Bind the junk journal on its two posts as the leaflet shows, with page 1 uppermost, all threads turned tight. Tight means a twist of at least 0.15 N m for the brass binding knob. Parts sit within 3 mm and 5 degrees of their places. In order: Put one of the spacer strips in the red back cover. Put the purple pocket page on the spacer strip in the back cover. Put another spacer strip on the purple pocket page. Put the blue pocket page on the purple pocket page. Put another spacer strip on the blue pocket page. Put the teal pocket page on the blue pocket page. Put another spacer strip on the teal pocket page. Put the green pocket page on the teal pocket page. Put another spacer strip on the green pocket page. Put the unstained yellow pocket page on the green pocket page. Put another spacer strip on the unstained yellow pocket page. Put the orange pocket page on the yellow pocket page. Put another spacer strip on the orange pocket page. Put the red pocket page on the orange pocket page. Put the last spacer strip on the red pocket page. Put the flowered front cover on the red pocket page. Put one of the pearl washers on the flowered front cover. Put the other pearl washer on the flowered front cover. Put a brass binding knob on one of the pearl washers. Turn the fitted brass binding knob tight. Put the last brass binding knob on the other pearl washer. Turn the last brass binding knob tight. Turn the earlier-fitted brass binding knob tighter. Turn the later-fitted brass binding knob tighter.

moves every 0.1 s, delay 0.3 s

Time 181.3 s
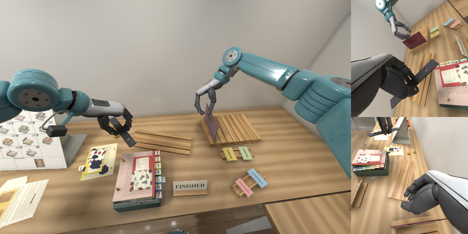C544 R532585350507587451409526533012t515533624i521561625m504561625e586540306 L452581317503600502418504444021t515471624i521434625m504436625e374539259 E493544

R516497512520478507500 L498532473499516500500
R512508510515483506500 L499527486
R507519506509489503500 L499520495500503500500
R503522503504495501500 L499511500500501500500
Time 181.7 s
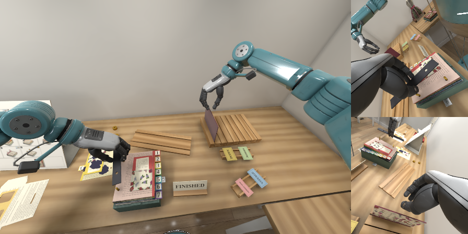C544 R539583356507598484401508506012t515533624i521561625m504561625e591540304 L451594298503600501402503480021t515471624i521434625m504436625e370544250 E493544

R501518501
R500511500
hold
R500501500
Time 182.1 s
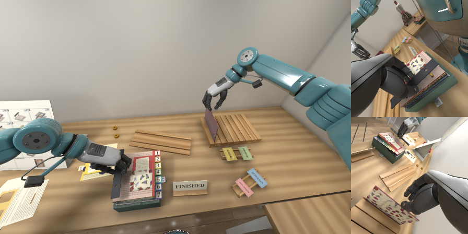C544 R542589360503600500401503489012t515533624i521561625m504561625e593544302 L450602294503600501401503488021t515471624i521434625m504436625e370547249 E493544

hold
hold
L501502499500502500500
L501503499500504500500
L500504499500505500500
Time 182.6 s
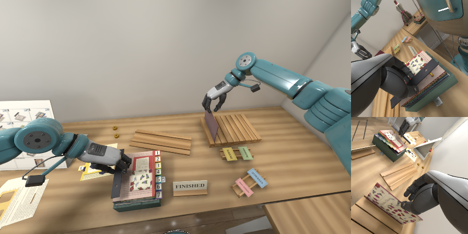C544 R542592360503600500401503489012t515533624i521561625m504561625e593546302 L450602294503600501401503488021t515471624i521434625m504436625e370547249 E493544

L500504499500505500500t499496499m500502500
hold
L500500500499501500500
hold
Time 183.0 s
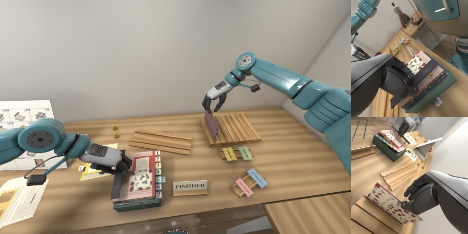C544 R542592360503600500401503489012t515533624i521561625m504561625e593545302 L451604294503600500400503493021t515471624i521434625m504436625e370548250 E493544

hold
L500501500501500500500
L500502500502500500500
L500503500
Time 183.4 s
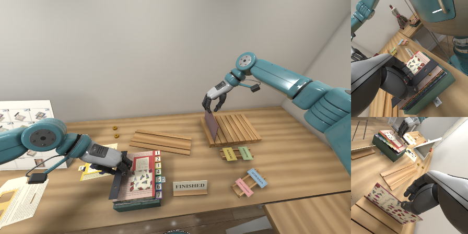C544 R542592360503600500401503489012t515533624i521561625m504561625e593545302 L451604293503600500400503496021t514471624i521434625m504435626e370548250 E493544

L500503500
L500503500
hold
L500501501
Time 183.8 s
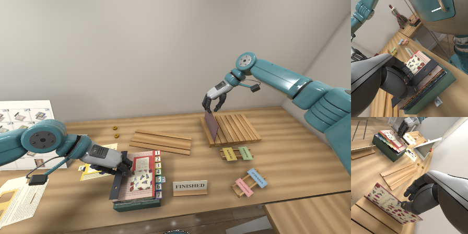C544 R542592360503600500401503489012t515533624i521561625m504561625e593545302 L451605294503600501400503496021t514471624i521434625m504435626e370549250 E493544

L499501501
L499501499
hold
hold
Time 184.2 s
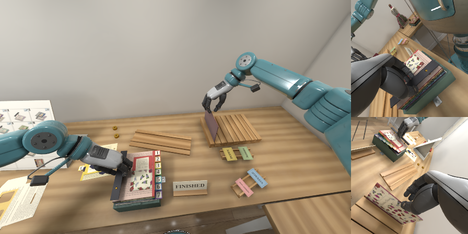C544 R542592360503600500401503489012t515533624i521561625m504561625e593545302 L451606294503600501400503496021t514471624i521434625m504435626e370549250 E493544

L501501500
hold
hold
hold
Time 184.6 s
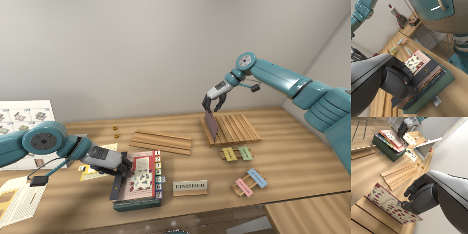C544 R542592360503600500401503489012t515533624i521561625m504561625e593545302 L450606293503600501400503496021t514471624i521434625m504435626e370549250 E493544

R500505499t500498500i500502500m500502500 L500502501500499500500
R501511499 L500504501500498500500
R501515500500500501500 L500505500
R501515500 Lt501496499m500503498
